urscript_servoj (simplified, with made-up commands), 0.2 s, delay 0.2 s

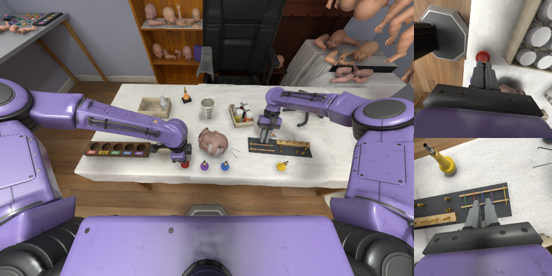R joints 103 36 43 73 -19 -101 57, 484 -291 50, -49 5 -87, 11 99 0, 14. L joints 116 34 52 127 -66 -70 13, 365 106 81, 0 0 -100, 100 0 0, 7. Torso joints 700. Base. Head 0 58. Camera 119 0 652, 53 0 -85, 0 -100 0
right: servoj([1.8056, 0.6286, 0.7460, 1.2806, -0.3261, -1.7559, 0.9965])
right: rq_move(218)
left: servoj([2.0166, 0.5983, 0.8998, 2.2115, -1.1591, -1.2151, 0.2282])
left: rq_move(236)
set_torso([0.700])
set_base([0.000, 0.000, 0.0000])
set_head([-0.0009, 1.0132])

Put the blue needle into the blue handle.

right: servoj([1.7939, 0.6216, 0.7467, 1.2650, -0.3205, -1.7574, 0.9938])
left: servoj([2.0033, 0.5955, 0.8943, 2.2087, -1.1788, -1.2046, 0.2304])
left: rq_move(255)
set_base([0.000, 0.000, 0.0001])
set_head([-0.0023, 1.0110])
